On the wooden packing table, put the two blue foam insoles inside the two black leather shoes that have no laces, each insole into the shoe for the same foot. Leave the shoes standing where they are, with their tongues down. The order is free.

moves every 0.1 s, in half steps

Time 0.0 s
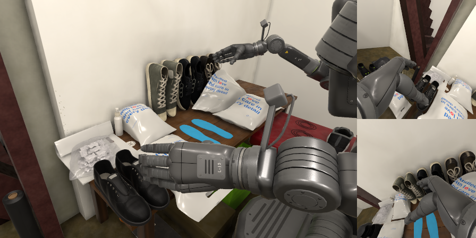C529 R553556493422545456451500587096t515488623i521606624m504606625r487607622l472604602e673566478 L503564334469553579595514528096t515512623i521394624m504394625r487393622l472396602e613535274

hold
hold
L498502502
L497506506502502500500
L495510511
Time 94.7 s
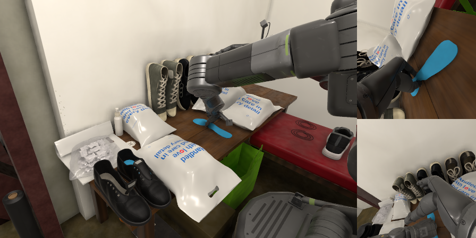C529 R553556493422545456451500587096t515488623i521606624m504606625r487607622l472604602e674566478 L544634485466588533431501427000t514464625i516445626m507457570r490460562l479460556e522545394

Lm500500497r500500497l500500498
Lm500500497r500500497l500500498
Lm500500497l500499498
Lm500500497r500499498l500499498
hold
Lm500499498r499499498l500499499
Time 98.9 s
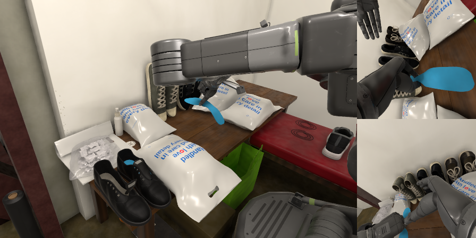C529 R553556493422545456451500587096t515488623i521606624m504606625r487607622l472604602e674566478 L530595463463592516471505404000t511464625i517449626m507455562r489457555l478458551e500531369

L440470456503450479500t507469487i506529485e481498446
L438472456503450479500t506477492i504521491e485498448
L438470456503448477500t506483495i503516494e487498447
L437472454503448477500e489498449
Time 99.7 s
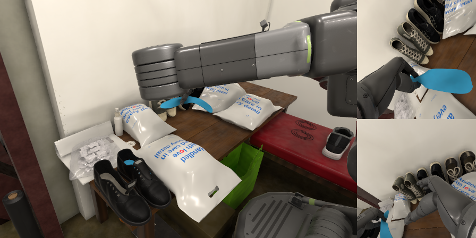C529 R553556493422545456451500587096t515488623i521606624m504606625r487607622l472604602e674566478 L507585446486599503539508408000t509465625i517449625m507455562r489457555l478458551e495529349

L438472456503450477500e495488460
L438474456503450479500
L437476454504450481500
L441482451506452485500
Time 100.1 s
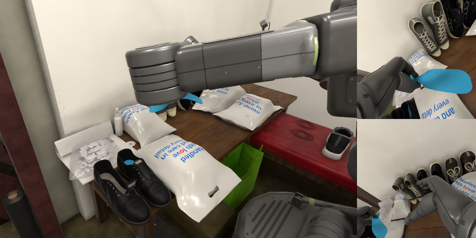C529 R553556493422545456451500587096t515488623i521606624m504606625r487607622l472604602e674566478 L496581437499600503568503427000t509465625i517450625m507455562r489457555l478458551e494527341

L445492451511454489500
L449502450513456494500
L451508450516458498500i503516493e506506455
L453510450516458500500e506504457
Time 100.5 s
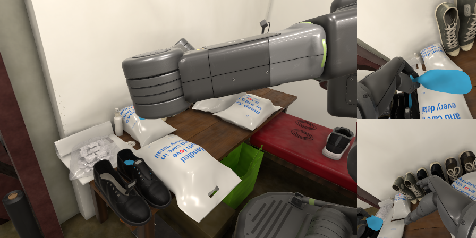C529 R553556493422545456451500587096t515488623i521606624m504606625r487607622l472604602e674566478 L486581428501599512586505450000t508466625i517451625m507455562r489457555l478458551e495528332

L455512449516458500500t508480494
L455512449516458502500
L455512449516458502500t508478494
L453512450518458502500
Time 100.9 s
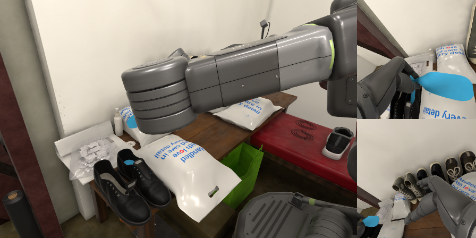C529 R553556493422545456451500587096t515488623i521606624m504606625r487607622l472604602e674566478 L477584419495597522597510476000t507467625i517453624m507455562r489457555l478458551e497530324

L455512449518458500500
L455512449516458500500
L455512449516458502500e507502477
L453512452516458502500
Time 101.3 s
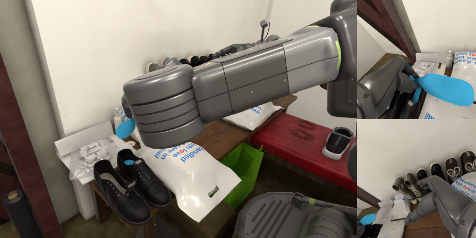C529 R553556493422545456451500587096t515488623i521606624m504606625r487607622l472604602e674566478 L467586410488594531599511505000t507466625i517453624m507455562r489457555l478458551e499531318

L453512452516458502500
L455512451516458500500
L457512449516458502500
L455512451516458502500
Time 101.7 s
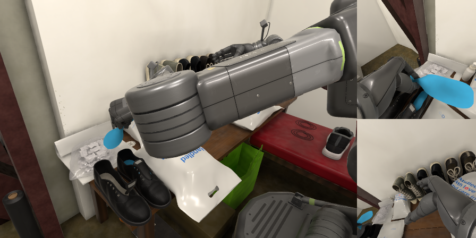C529 R553556493422545456451500587096t515488623i521606624m504606625r487607622l472604602e674566479 L458589401478590537594510533000t506466625i517454624m507455562r489457555l478458551e500532314

L455512451516458502500
L455512451516458500500
L457512453516458500500e502502498
L458512455516460502500
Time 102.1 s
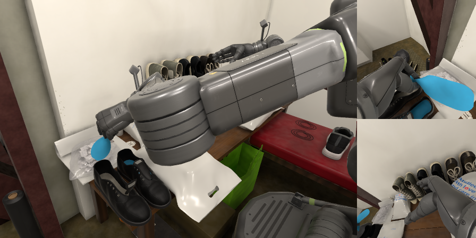C529 R553556493422545456451500587096t515488623i521606624m504606625r487607622l472604602e674566479 L449592391467586539581504559000t505466625i518454624m507455562r489457555l478458551e501534313

L462510459514462502500
L471506467512472500500t511478494
L481504478508480501500
L490500489
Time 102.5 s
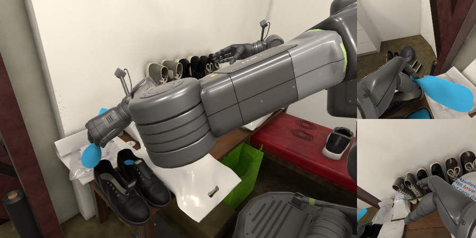C529 R553556493422545456451500587096t515488623i521606624m504606625r487607622l472604602e674566478 L443593386460583539570500572000t505466624i518454624m507455562r489457555l478458551e502534313

hold
L502496500500500500500
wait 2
L500498500500498500500
L500500500506492497500
L500502498509484493500
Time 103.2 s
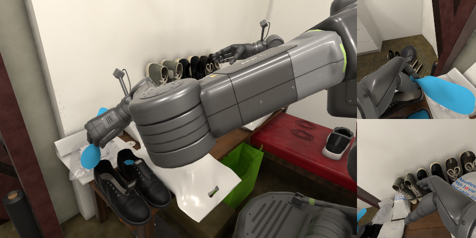C529 R553556493422545456451500587096t515488623i521606624m504606625r487607622l472604602e674566478 L443594386459583539567499574000t505466624i518454624m507455562r489457555l478458551e502535313

L501504496517474488500
L499506494522466485500
L499506494526460484500
L499508494524458483500e496506517
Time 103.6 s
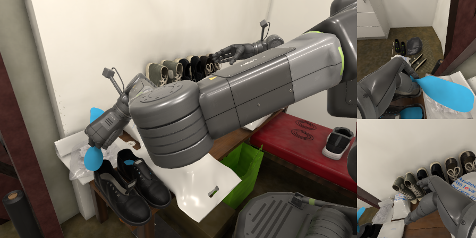C529 R553556493422545456451500587096t515488623i521606624m504606625r487607622l472604602e674566478 L442595385458581541550483585000t504465624i518455623m507455562r489457555l478458551e502536315

L501508496524458483500
L501508494524460483500i502511495
L501514494519468487500
L503524496513478490500
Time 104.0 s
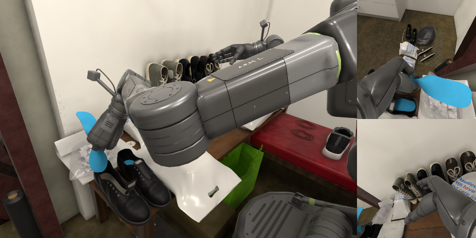C529 R553556493422545456451500587096t515488623i521606624m504606625r487607622l472604602e674566478 L442597384456579542524465591000t503464624i518455624m507455562r489457555l478458551e501538317

L505534495507488495500
L505538495
L507540493500500500500
L509540493498502498500
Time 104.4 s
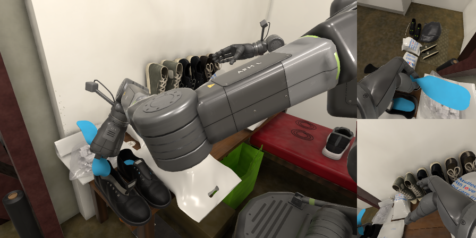C529 R553556493422545456451500587096t515488623i521606624m504606625r487607622l472604602e674566478 L443605383456579542519462591000t503463624i518454624m507455562r489457555l478458551e502541318

L511538492495500495500
L511534492493500493500
L509528493493500495500
L507518493496500497500
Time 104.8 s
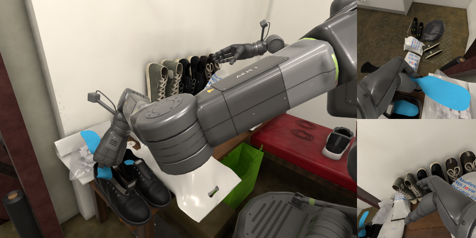C529 R553556493422545456451500587096t515488623i521606624m504606625r487607622l472604602e674566478 L445612382459582540518465592000t503464624i518454624m507455562r489457555l478458551e503543319

L506510497
hold
hold
hold
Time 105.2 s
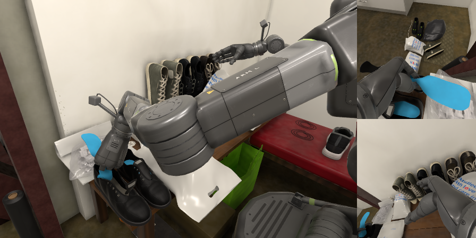C529 R553556493422545456451500587096t515488623i521606624m504606625r487607622l472604602e674566479 L446614381460583539517465592000t503464624i518454624m507455562r489457555l478458551e503544320

hold
hold
L498486500502498502500t513481495i502511495e496490501
L497476504504496501500t513483496i502510496
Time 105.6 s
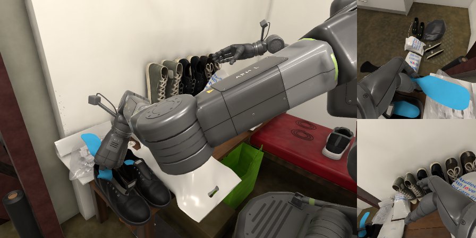C529 R553556493422545456451500587096t515488623i521606624m504606625r487607622l472604602e674566478 L445612381459582539517465592000t503464624i518454624m507455562r489457555l478458551e503544320

L493460507508494503500t512484496i501509496
L493454511510492503500t512485497i501508497
L491444509512490500500
L493444509512486496500t512486497i501507497
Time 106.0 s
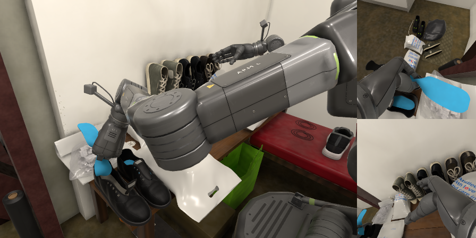C529 R553556493422545456451500587096t515488623i521606624m504606625r487607622l472604602e674566478 L443604383456579542512459590000t503463624i518454624m507455562r489457555l478458551e502541319

L495452505509488495500
L497464504505490495500t512486497
L498480502r500500501
L500490502
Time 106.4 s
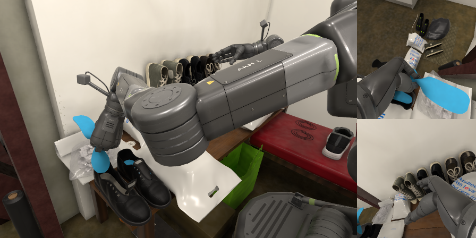C529 R553556493422545456451500587096t515488623i521606624m504606625r487607622l472604602e674566478 L443598384456579542505455589000t503464624i518454624m507455562r489457556l478458551e501539319

Lm500500501
hold
hold
Ll500500501
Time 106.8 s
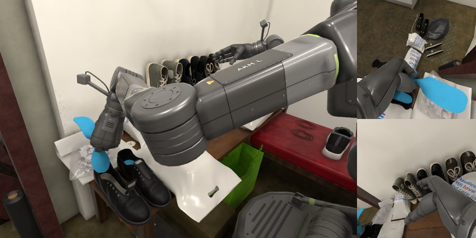C529 R553556493422545456451500587096t515488623i521606624m504606625r487607622l472604602e674566478 L443598384456579542505455589000t503464624i518454624m507455563r489457556l478458551e501539319

hold
hold
Lr500501500l501500500
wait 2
L504500503504500503500e508516497
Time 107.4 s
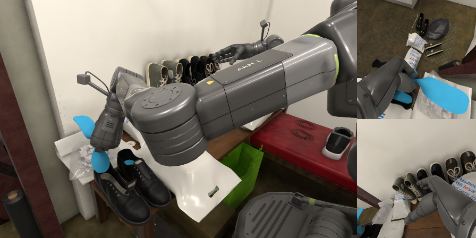C529 R553556493422545456451500587096t515488623i521606624m504606625r487607622l472604602e674566478 L443598384456579542505455589000t503464624i518454624m507455563r490457557l478458551e501539319

L506506503511496507500e523544491
L510516503515494510500e537566487
L512522498517492510500e543572486
L512528496513494508500e541564491
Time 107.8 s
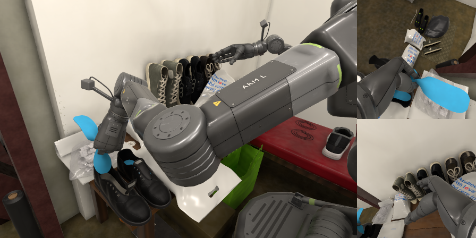C529 R553556493422545456451500587096t515488623i521606624m504606625r487607622l472604602e674566478 L444601385451573547505448585000t503464624i518454624m507455563r490457557l478458551e507549317

L507532495e534552498
L505532493e527540506
L507534493498500498500e522536511
L507532491493500495500e520534515
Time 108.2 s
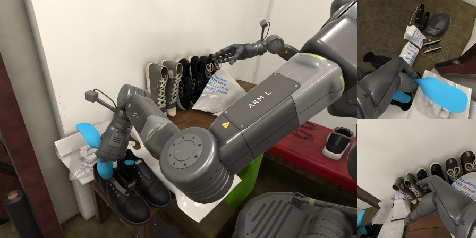C529 R553556493422545456451500587096t515488623i521606624m504606625r487607622l472604602e674566478 L445607384449571548505446584000t503464624i518454624m507455563r490457557l478458551e513558317

L507532489491500491500e519532520
L505524493493500493500e517526520
L505518493495500495500e512520517
L505510495e508514511
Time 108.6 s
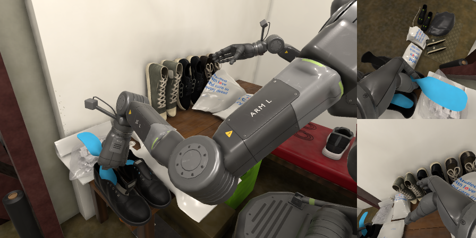C529 R553556493422545456451500587096t515488623i521606624m504606625r487607622l472604602e674566478 L446613382453576545502450586000t503464624i518454624m507455563r490457557l478458551e516563321

L504504497498500498500
hold
hold
hold
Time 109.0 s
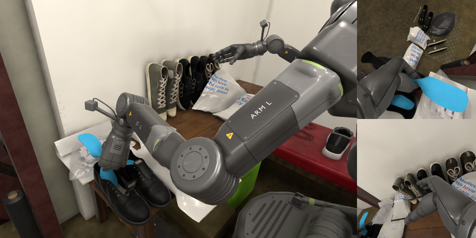C529 R553556493422545456451500587096t515488623i521606624m504606625r487607622l472604602e674566478 L446614382453576544502451587000t503464624i518454624m507455563r490457557l478458551e516564321

hold
L500496500
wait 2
L504500497493500493500
L505506495486500486500
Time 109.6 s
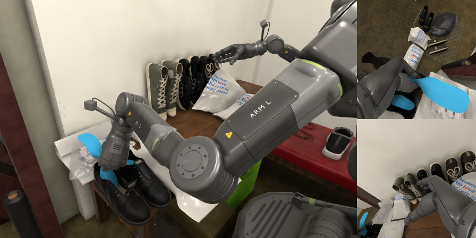C529 R553556493422545456451500587096t515488623i521606624m504606625r487607622l472604602e674566478 L446614382455579543501453588000t503464624i518454624m507455563r490457557l478458551e516563322

L507512491476500475500
L508516487470500470500
L512514484465500464500
L516514484465502464500
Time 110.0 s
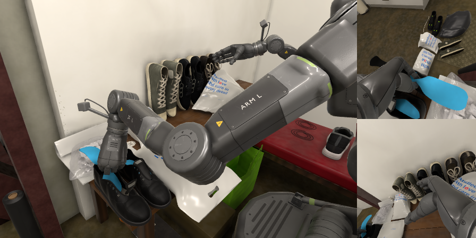C529 R553556493422545456451500587096t515488623i521606624m504606625r487607622l472604602e674566478 L449618379473593526493472596000t503464624i518455624m507455563r490457557l478458551e512562331

L518510482465502466500i501506498
L518506482468504470500
L516502484475504475500
L512500486482502482500
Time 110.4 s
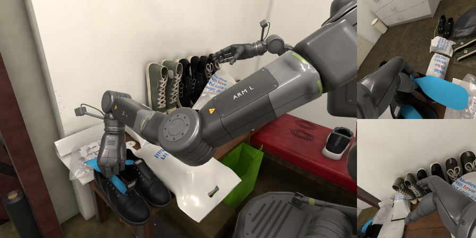C529 R553556493422545456451500587096t515488623i521606624m504606625r487607622l472604602e674566478 L452620375492599508492492599000t503463624i518454624m507455563r490457557l478458551e509560341

hold
L503498496496500497500
hold
hold
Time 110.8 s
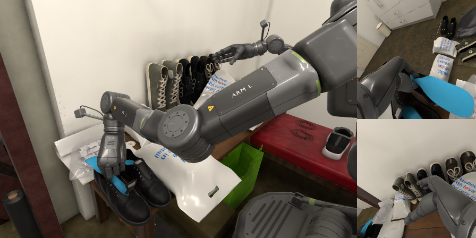C529 R553556493422545456451500587096t515488623i521606624m504606625r487607622l472604602e674566478 L453620374495600504492495600000t503463624i518454624m507455563r490457557l478458551e509559343

hold
L502496500
L502494502t512489498i500503498m500501502r500500501l501501501
L502490502502500500500t512497500i499494501m500501505r500501504l501502503
L503488504t512504501i498485502m500500506r501503505l500501505
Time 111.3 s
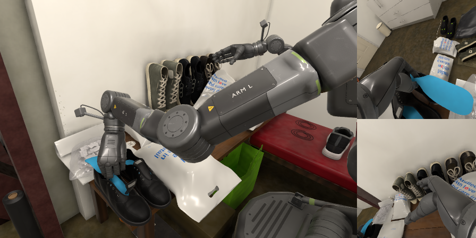C529 R553556493422545456451500587096t515488623i521606624m504606625r487607622l472604602e674566478 L453619374495600505492495600000t505463624i517451624m507456567r490458559l479460553e509559343

L503488504t512506501i498485502m500501508r500502507l500501504
L503488504500502500500t509499500i499494501m500501507r500501505
L502486502t505502499i499493499m500501504l500500502
L502484502t503508499i499489499r500500502
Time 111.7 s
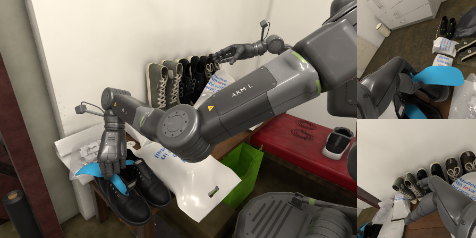C529 R553556493422545456451500587096t515488623i521606624m504606625r487607622l472604602e674566478 L454617375495600505493495600003t516466625i515439626m507457574r490460565l478460557e509559343

L503482504t502516499i499483498l500500502
L503480504t501516499i500483499
L500480502t499509500i500487499
L500476502t498503500i500489499l501500501e489488495
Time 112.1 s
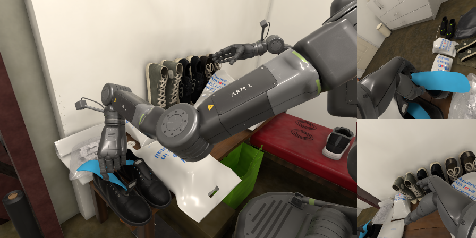C529 R553556493422545456451500587096t515488623i521606624m504606625r487607622l472604602e674566478 L454614376495600505493495600030t517483624i515420624m507457574r490460566l478460559e508558342

L501466504500502500500t498505501i500493501e481472490
L498456502498506500500t498510500i500494501e472456486
L496454501494512501500t499515501i500492502l500501501e470450488
L492460499490522499500t499517500i500488501e475456491
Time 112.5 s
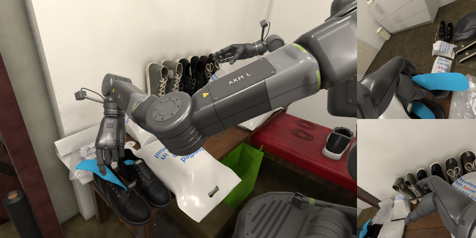C529 R553556493422545456451500587096t515488623i521606624m504606625r487607622l472604602e674566478 L453606376495600503498497600046t515495625i515410625m507457574r490460566l479461560e504551340

L488472498484532502500t500518500i500485500e484470498
L481480496478542505500t500515498i500487498e490480499
L479486495475548507500
L479486495473550508500
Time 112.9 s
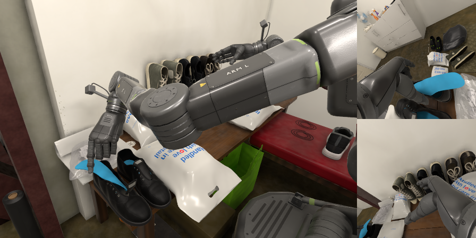C529 R553556493422545456451500587096t515488623i521606624m504606625r487607622l472604602e674566478 L449603375491599490525512596071t515512623i515395624m507457574r490460566l478461560e501547339

L479486495473550506500
L481488494473550506500
L481488494475550507500
L481488492475550507500
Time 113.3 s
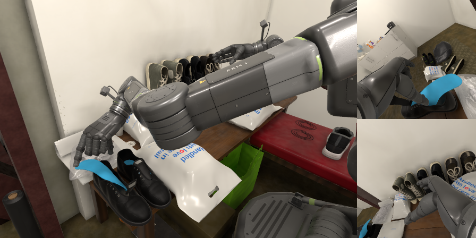C529 R553556493422545456451500587096t515488623i521606624m504606625r487607622l472604602e674566478 L445601374482596477554529579072t515512623i515395624m507457574r490460566l478461560e501545336

L481488494475550507500
L479488493475550507500
L481488492475550507500e496480468
L481488492475548507500e496478466
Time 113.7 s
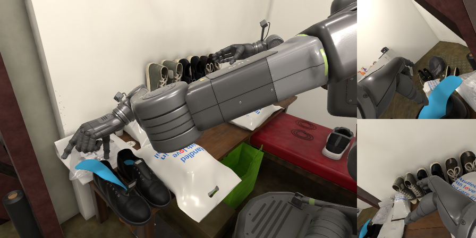C529 R553556493422545456451500587096t515488623i521606624m504606625r487607622l472604602e674566478 L440599372469590469574544551072t515512623i515395624m507457574r490460566l478461560e500542330

L485490494479540507500e496482470
L489494495484530504500e499488476
L496494497492518501500
hold
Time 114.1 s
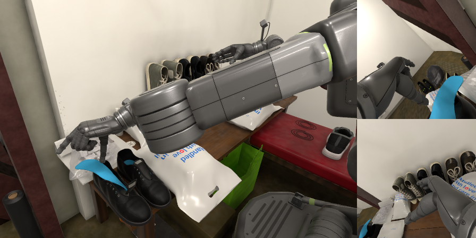C529 R553556493422545456451500587096t515488623i521606624m504606625r487607622l472604602e674566478 L438598371461586467581549532072t515512623i515395624m507457574r490460566l478461560e500539325

hold
hold
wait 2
Lt500501500i501497499m499499502
Lt500508496i502490495m499493517r500500506l501500502
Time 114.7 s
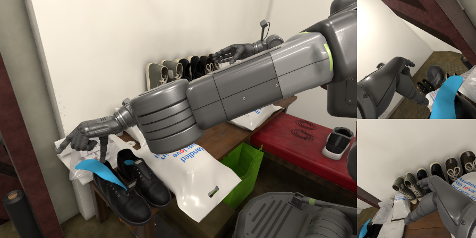C529 R553556493422545456451500587096t515488623i521606624m504606625r487607622l472604602e674566478 L438598371461586468581549532074t515513623i515393623m506456575r490460566l478461560e500539324

Lt499515492i504482490m497466538r498485535l500498521
Lt501520487i505477485m498436537r496446548l496471543
Lt500517487i504487490m497424517r497417533l491430534
Lt499509491i503492492m501446499r499429509l489419505
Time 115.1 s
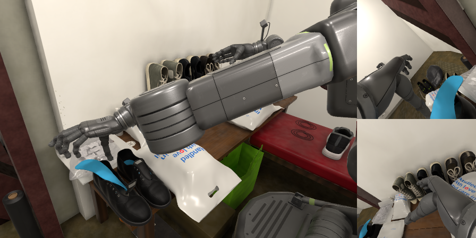C529 R553556493422545456451500587096t515488623i521606624m504606625r487607622l472604602e674566478 L438598371461586468581549532096t515534609i520372610m503388615r486398616l473417606e500539324

Lt500504495r501457490l494444485
Lm501489495r501482491l500478485
Lt501500500i500502501m500497500r500496499l502496496
L500502498498500502500t500494506i500508507m500505506r500506506l502502502
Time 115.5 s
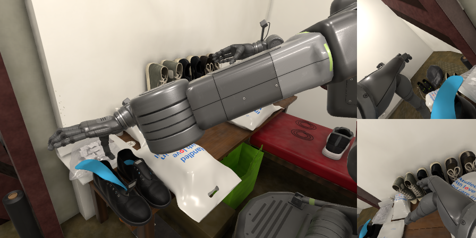C529 R553556493422545456451500587096t515488623i521606624m504606625r487607622l472604602e674566478 L438598371461586468581549532096t515536607i521371608m504371610r487372607l470379589e500539324

L499508496499500504500t500488510i500512510m500510509r500510509
L499518492497498506500t500494505i500501501m500501500r500504503l501501501
L501524490495498509500t500501499i500501500m500501500r500501501
L501530490495498509500t500500499i500503502m500503502r500502501l501503503
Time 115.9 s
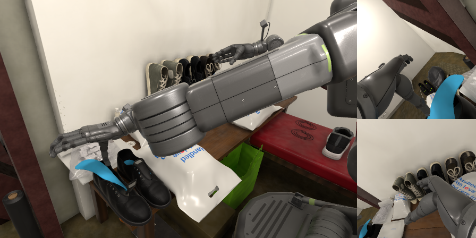C529 R553556493422545456451500587096t515488623i521606624m504606625r487607622l472604602e674566478 L437602370457583465578553532096t515530612i521377612m504377614r487378612l471381590e500541326

L501532492495498509500i500504504m500504504
L499534496t500497502i500504503m500504503
L502536498i500502501
L502536498498500502500t500499501i500502501
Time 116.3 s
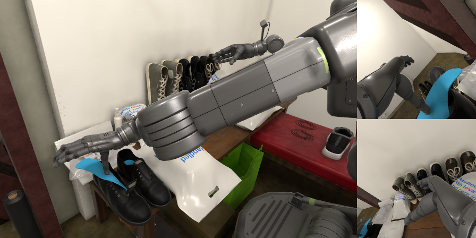C529 R553556493422545456451500587096t515488623i521606624m504606625r487607622l472604602e674566478 L437609369455581463576556532096t515527614i521382616m504381618r487381614l472385594e502545328

L502536500t500499501
L502534500r500503502l500502502
L502532500t500494503i500504502m500503502r500507504l500506505
L500528500t500499501i499500500m500499500r500500501l500500501
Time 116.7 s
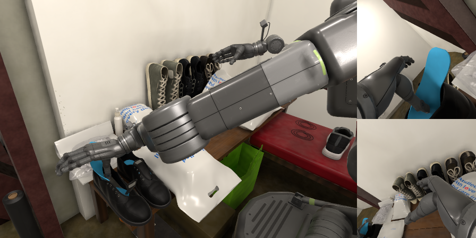C529 R553556493422545456451500587096t515488623i521606624m504606625r487607622l472604602e674566478 L437616369455581463576557531096t515524616i521384618m504383618r487385617l472388597e503549331

L502528500t500499501i500499500m500499500r500497498l500498498
L502526500i500498499m500499499e504510516
L502524498e504508516
L506520497499500496500
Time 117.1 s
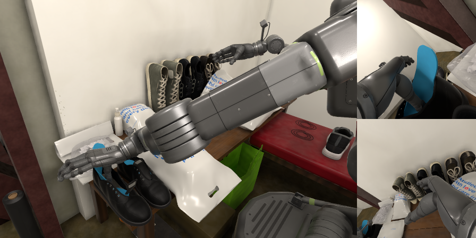C529 R553556493422545456451500587096t515488623i521606624m504606625r487607622l472604602e674566478 L437621369455581463576557531096t515524616i521383617m504382618r487381614l472387596e504551334

L513512492497500492500
L519508489494498489500t500500499
L522508487492498485500
L520508487494498487500
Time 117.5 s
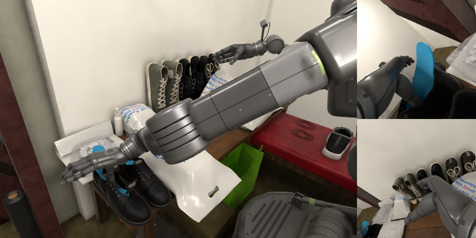C529 R553556493422545456451500587096t515488623i521606624m504606625r487607622l472604602e674566478 L441623367462583460580552530096t517522617i521382617m504382618r487381614l472387596e504551333

L519506487494500489500t498503499
Lt498503499
L507502495t498504498
hold
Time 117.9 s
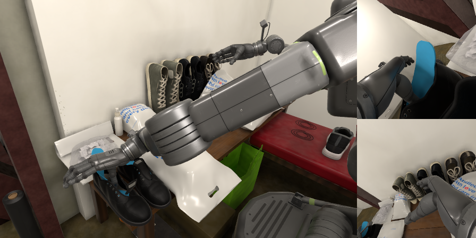C529 R553556493422545456451500587096t515488623i521606624m504606625r487607622l472604602e674566478 L443623366465584459582549530096t515524616i521382617m504382618r487381614l472387596e504551332

L504500497
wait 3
L502494500
L500486500
L498472502502500502500
